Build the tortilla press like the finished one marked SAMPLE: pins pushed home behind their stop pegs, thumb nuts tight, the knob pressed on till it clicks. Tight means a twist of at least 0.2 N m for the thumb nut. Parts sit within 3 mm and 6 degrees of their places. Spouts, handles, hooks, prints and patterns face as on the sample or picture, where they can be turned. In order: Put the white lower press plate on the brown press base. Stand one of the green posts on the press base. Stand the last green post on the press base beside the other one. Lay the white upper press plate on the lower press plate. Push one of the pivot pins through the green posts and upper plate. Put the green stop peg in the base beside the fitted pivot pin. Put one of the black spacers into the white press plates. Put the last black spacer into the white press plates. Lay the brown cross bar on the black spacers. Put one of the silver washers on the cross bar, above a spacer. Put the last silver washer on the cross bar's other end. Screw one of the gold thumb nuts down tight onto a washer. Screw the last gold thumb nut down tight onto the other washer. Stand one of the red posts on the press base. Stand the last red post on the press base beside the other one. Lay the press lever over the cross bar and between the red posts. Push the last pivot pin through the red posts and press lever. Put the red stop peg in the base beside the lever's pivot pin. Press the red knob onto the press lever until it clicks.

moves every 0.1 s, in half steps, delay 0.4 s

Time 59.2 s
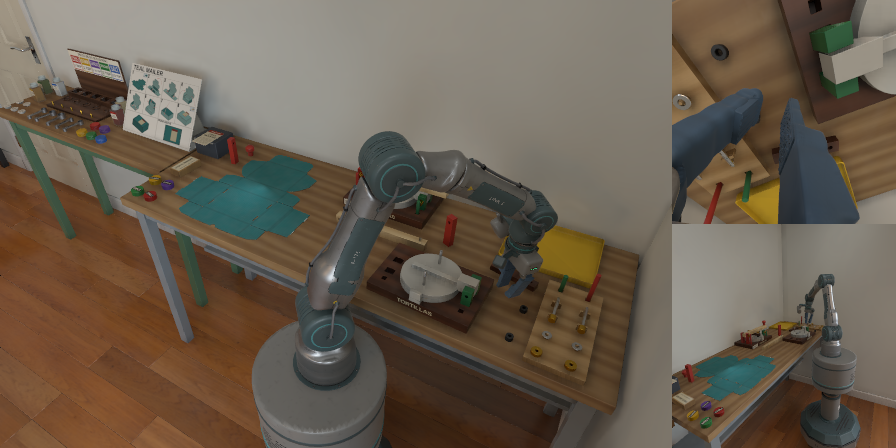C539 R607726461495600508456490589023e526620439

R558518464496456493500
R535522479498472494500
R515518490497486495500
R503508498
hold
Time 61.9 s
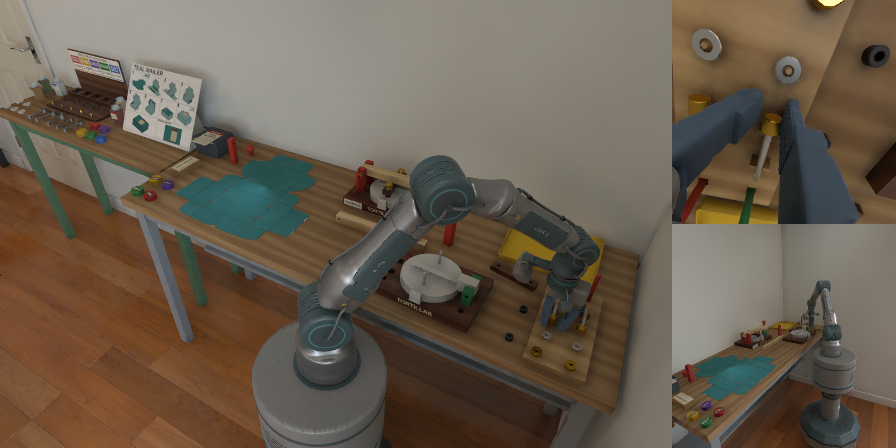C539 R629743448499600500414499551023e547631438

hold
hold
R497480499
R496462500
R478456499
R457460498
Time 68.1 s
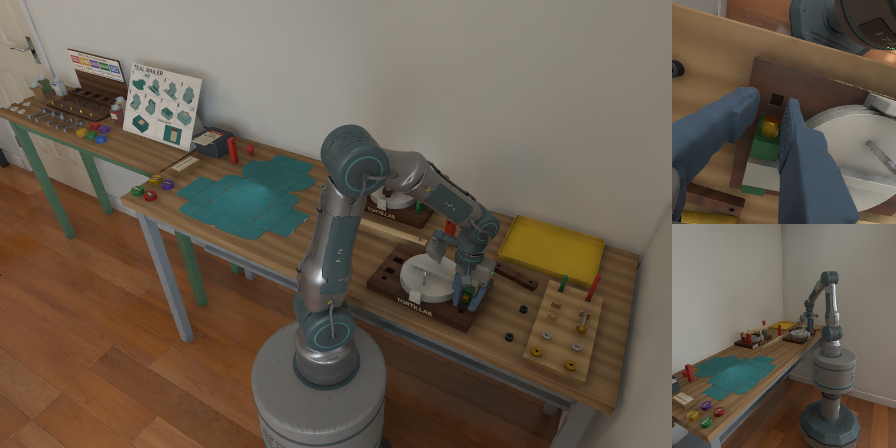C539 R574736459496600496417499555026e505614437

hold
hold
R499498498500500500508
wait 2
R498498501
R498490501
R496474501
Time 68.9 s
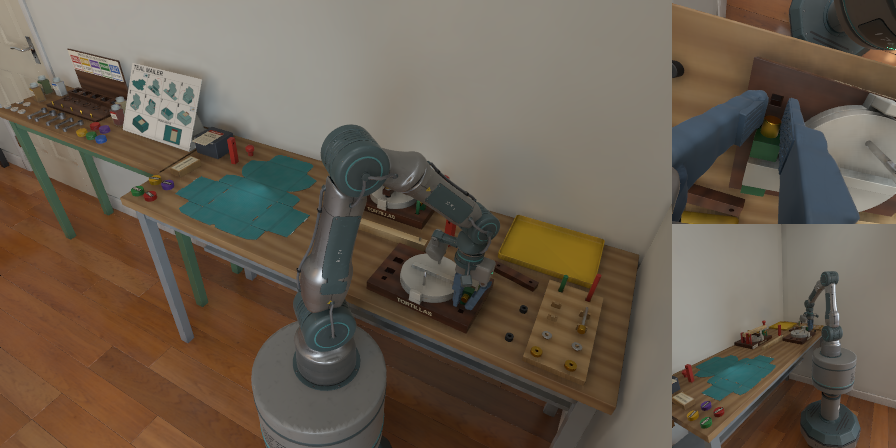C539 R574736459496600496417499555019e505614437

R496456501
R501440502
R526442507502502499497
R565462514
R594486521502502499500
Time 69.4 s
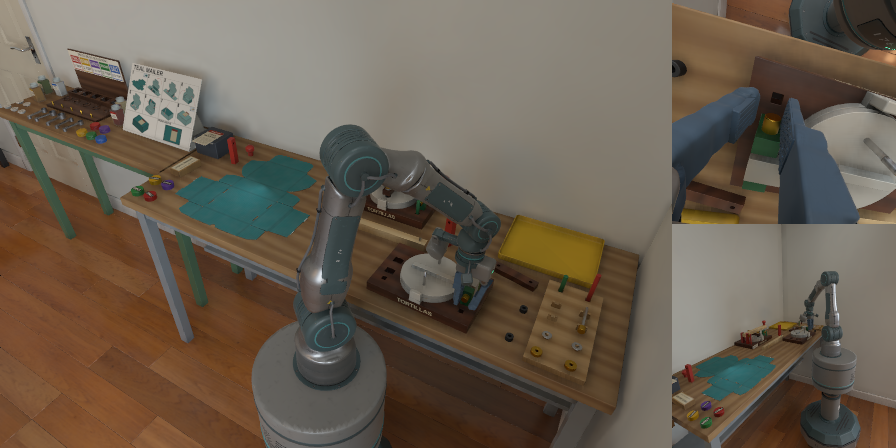C539 R574732459496600496417499555026e502613436

R605500523502504499500
R604504521501504497500
R604504522500504497500
R603504525502504496500
R604504524
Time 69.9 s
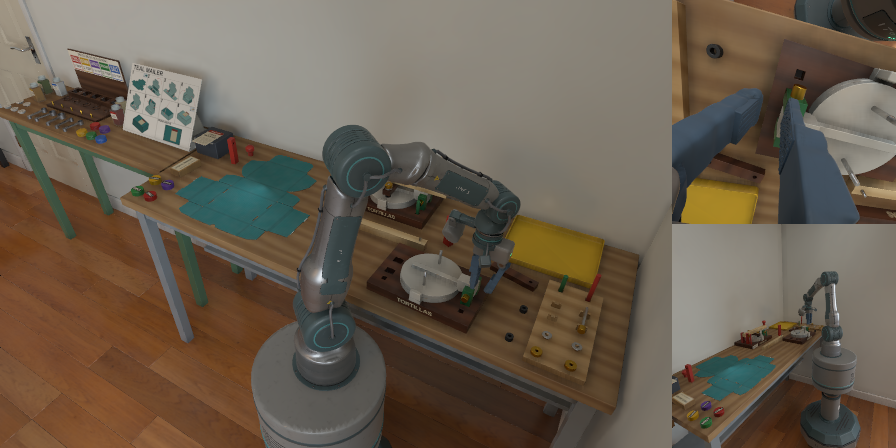C539 R589723463496600497417498556023e514616439

R604502523502502496500
R604502523502504496500
R602500524502504496500
R600498522
R582504518502502496500
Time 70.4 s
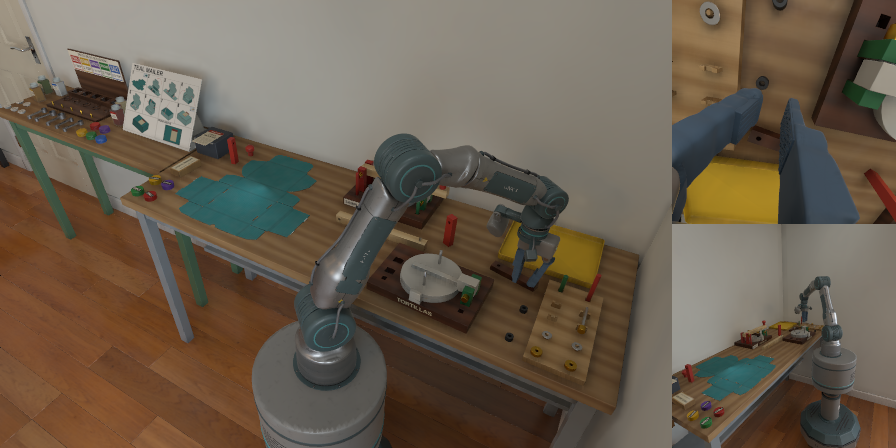C539 R618724470497600498419499559023e537626446

R551516511
R522516506
hold
R498498501
R497496500
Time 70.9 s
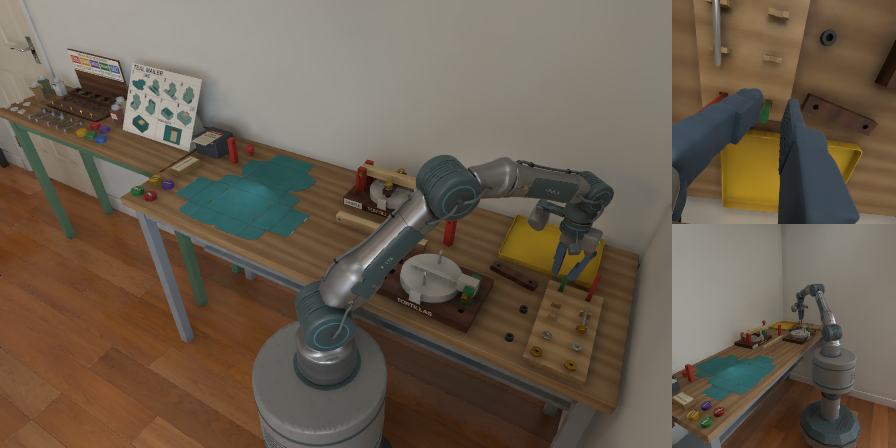C539 R643725475498600500421499561023e554639450

hold
R497502502
R498508507
R497518510500502500500
R496526505
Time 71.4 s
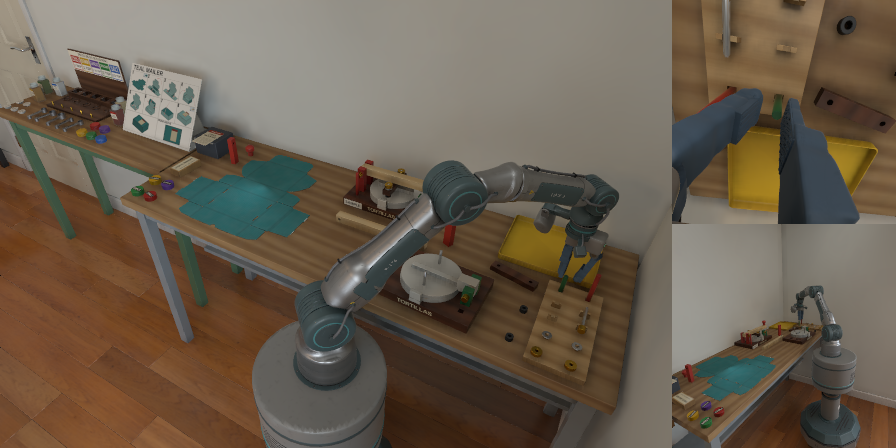C539 R646728476499600500421499561023e557641450

R498526501
R500518497
R502510496
hold
hold
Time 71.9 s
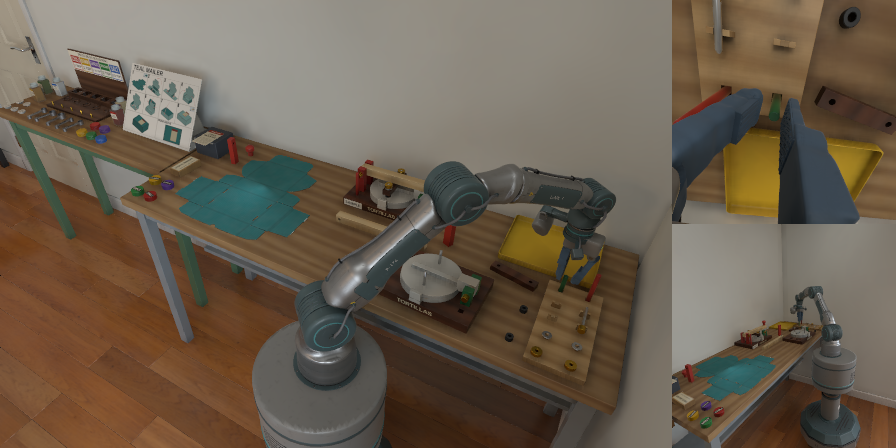C539 R646732477499600500421499562023e558643451

R497496500500500500477
hold
hold
hold
hold
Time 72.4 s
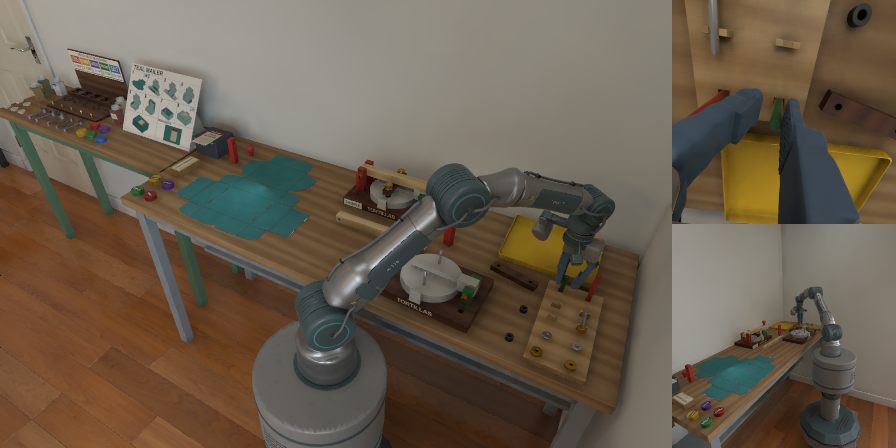C539 R647735477499600500421499562023e559644451

hold
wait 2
R497480500
R494462499
R483452495
R468454492500498500500
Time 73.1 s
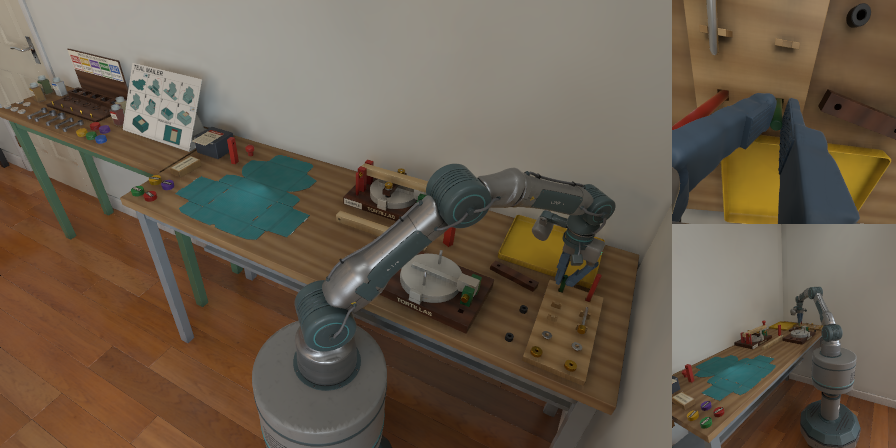C539 R647735477499600500421499562010e559644451

R441462483
R415472475500498500500
R401472470500496500500
R398472469
R398474471500496503500
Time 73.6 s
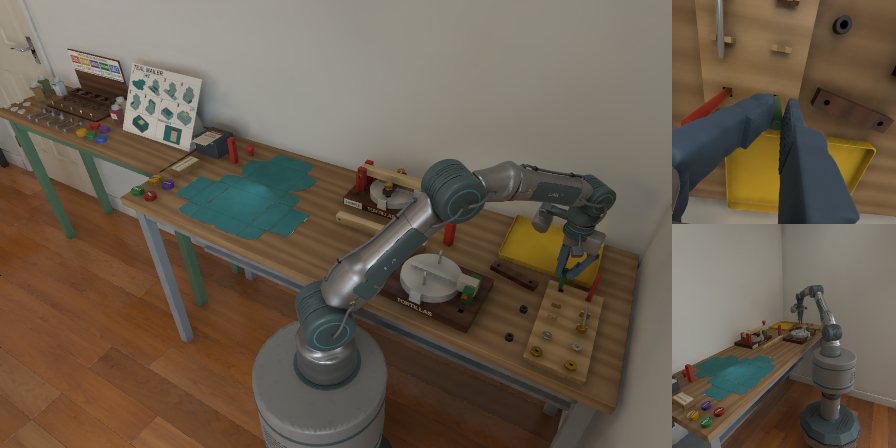C539 R644727476499600500421499561010e555639450

R400474472
R400472472498498501500
R400472471498498501500
R399472472500496503500
R400474470501496502500
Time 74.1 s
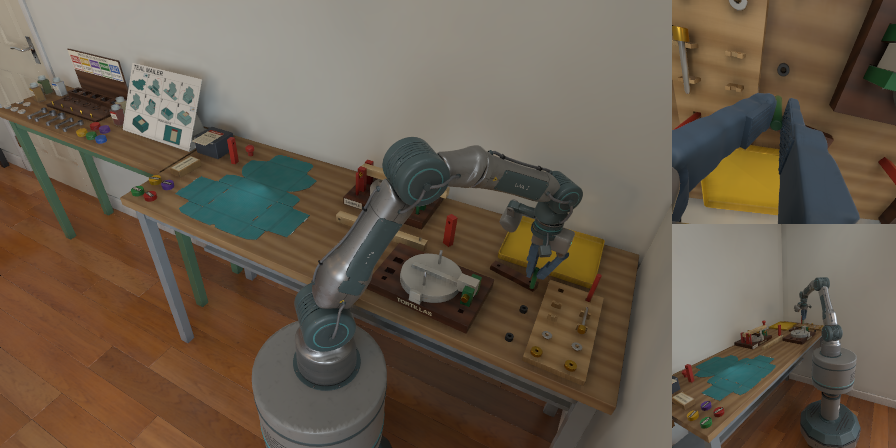C539 R619720469500600501419500559010e532623444

R399476470
R400482471499498503500
R417504477499496503500
R437528482
R466548492
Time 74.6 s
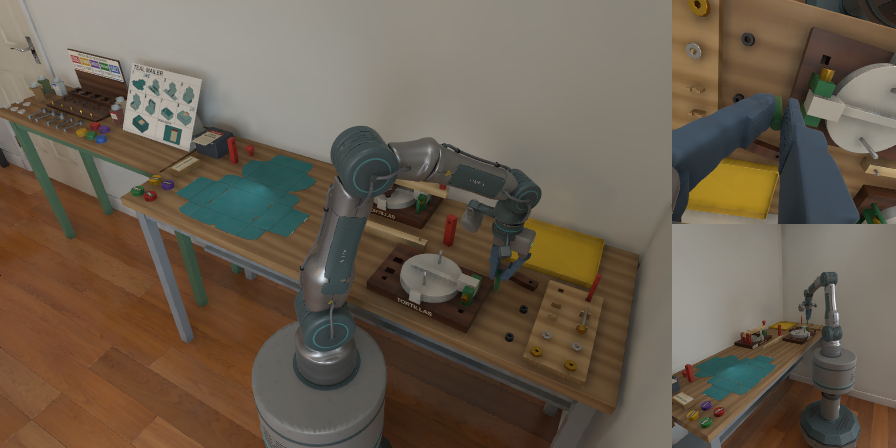C539 R592713461500600501418500557010e507614436

R488556496
R499552498
R499542498
R497522499
hold
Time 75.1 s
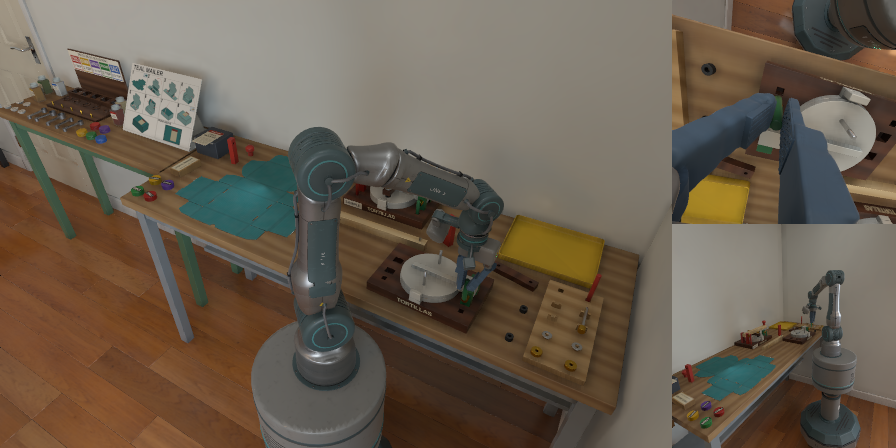C539 R573718455500600501416499555010e491612432

hold
R501498504
R503502508501500502500
R503506508
R499510503501500502500
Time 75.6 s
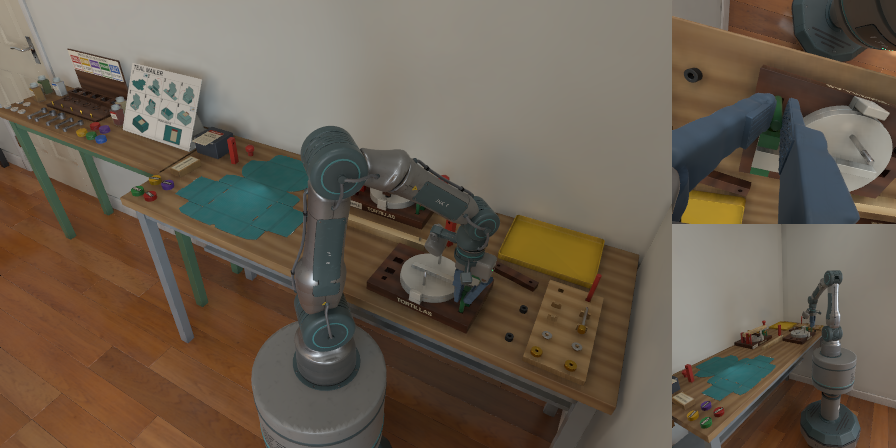C539 R573727455499600501417499555010e496612433

R498516501
R497520499
R497522499
R497524499
R499524498
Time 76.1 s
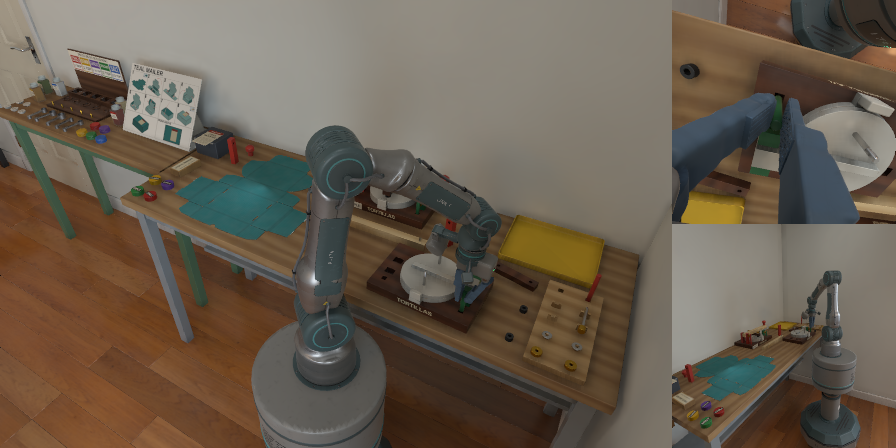C539 R574729457498600501417498555010e499612434

R499522498
R497516499
R497514499
hold
hold
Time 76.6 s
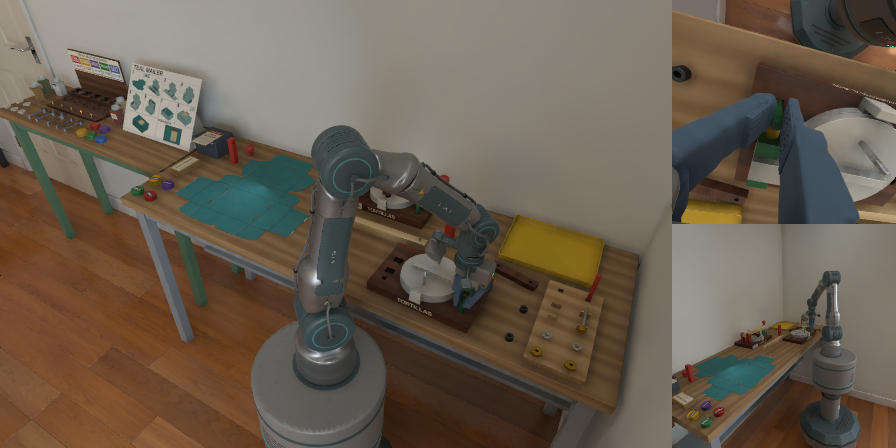C539 R574734457498600501417498555010e501613435

R497506499498500501510
R497500499500500500500
R497498499
hold
hold
R497496499500500500492
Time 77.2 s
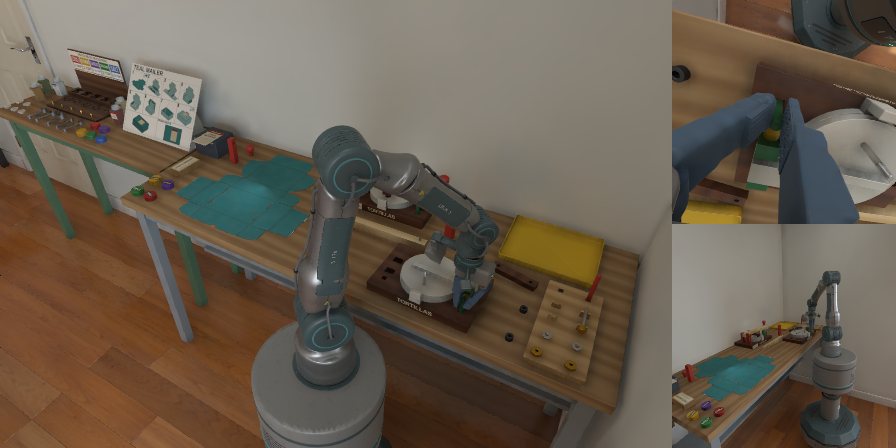C539 R574734457499600502417498555020e501613435

hold
R497498499
hold
hold
hold
R497498499500500500508
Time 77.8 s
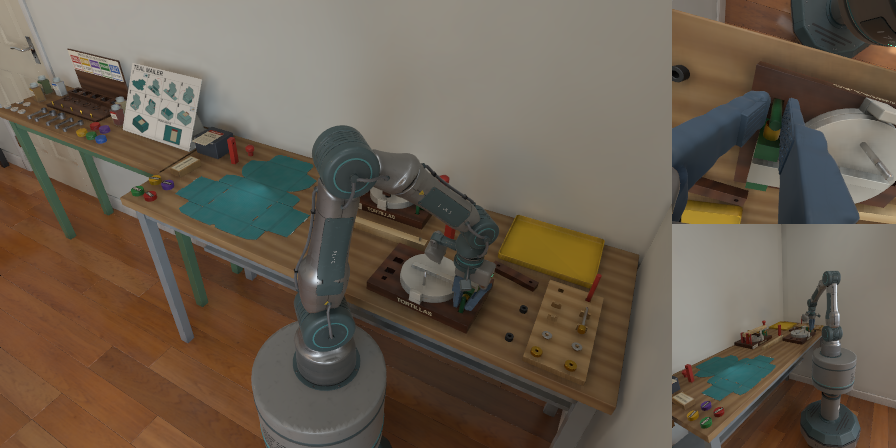C539 R574734457498600502417498555012e501613435

hold
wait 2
R499496498
R497484499
R496470501
R500454500500504500500
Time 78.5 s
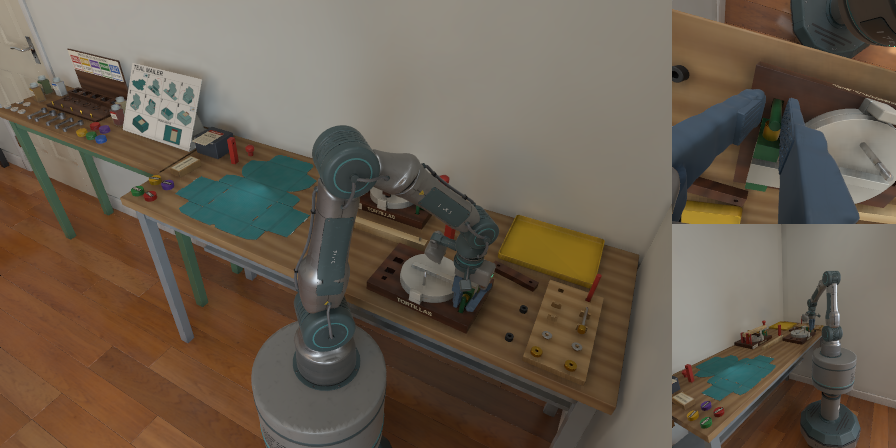C539 R573734457498600502417498555020e501613435

R508446494500512500506
R527464486502530503500
R543488481504546505500
R554512477505554506500
R553522476507556504500
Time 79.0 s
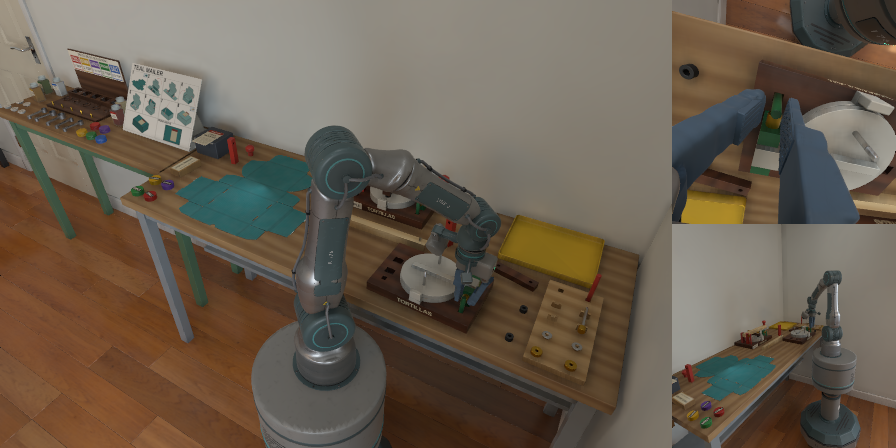C539 R574727457498600502418498557020e498612434

R553526475508556503500
R552528477505556503500
R555532478506556502500
R554534479506556500500
R551536476506554499500
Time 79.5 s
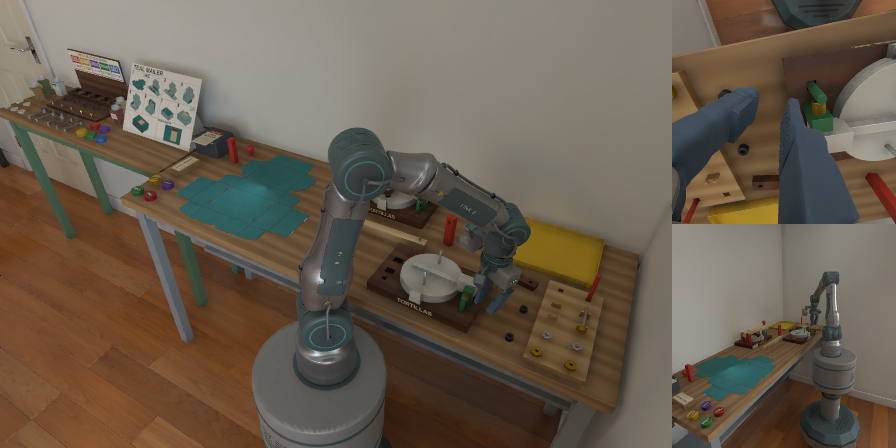C539 R588728451495600509456490589026e510614434

R545536481506548498500
R531534486506532498500
R515528492502518498500
R504516497
hold
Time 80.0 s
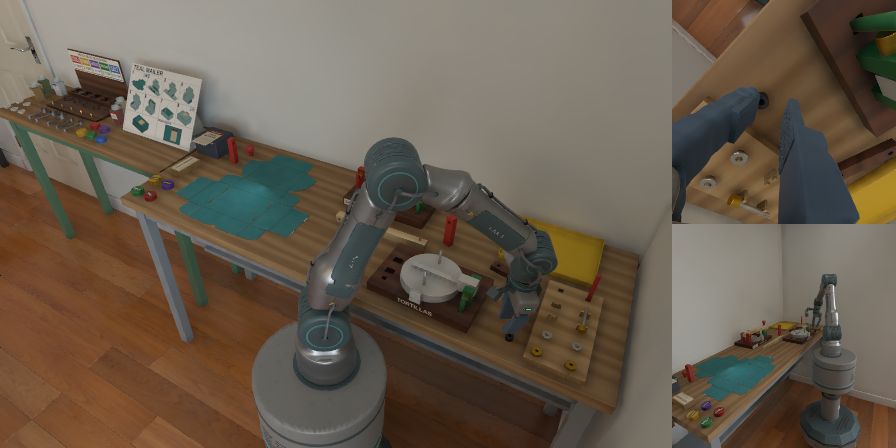C539 R603738445499599516506484599026e526619432

hold
hold
R494504499
R492512500
R492516500
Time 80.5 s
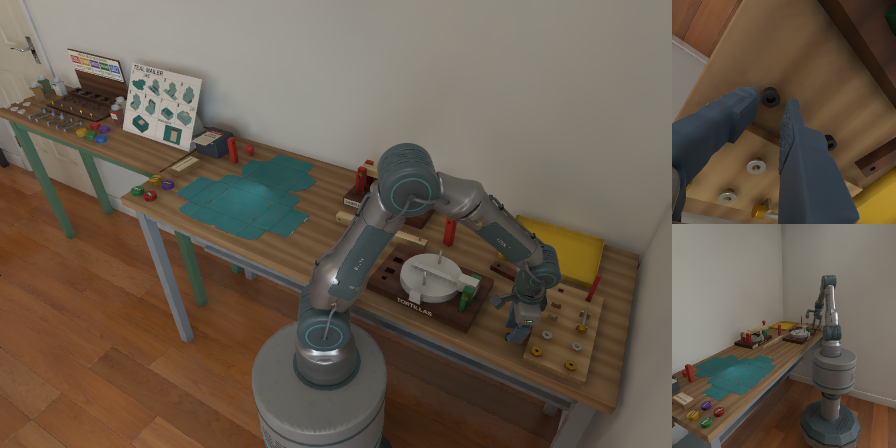C539 R605742444501599517514483598026e529621432

R494518499
R496516499
R497512497
hold
hold
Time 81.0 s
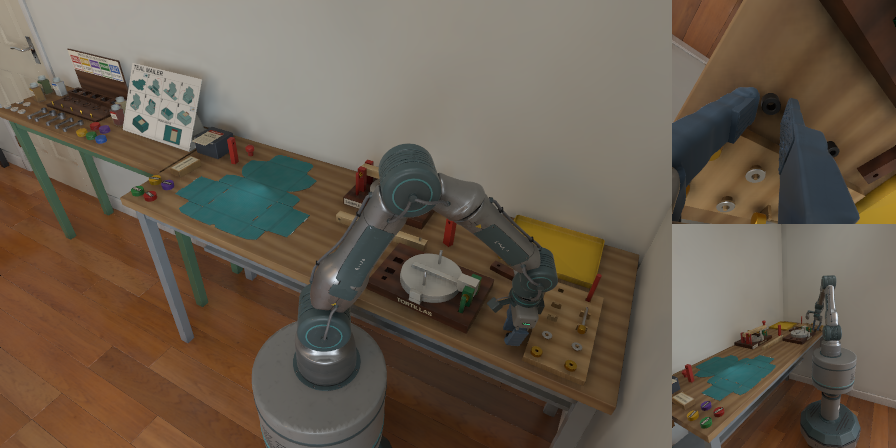C539 R604746444501599517514483598026e530621432

hold
R498498500502500500474
hold
hold
hold
hold
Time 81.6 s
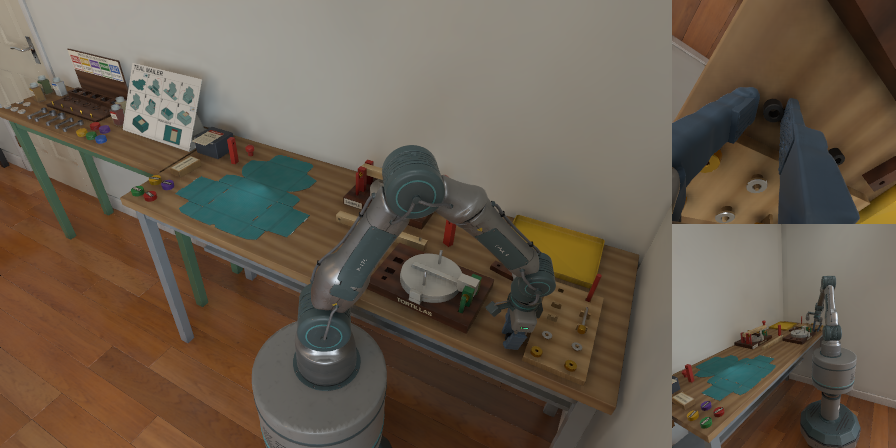C539 R604748444501599517514483598026e531622432

hold
hold
hold
R496482499
R495464503
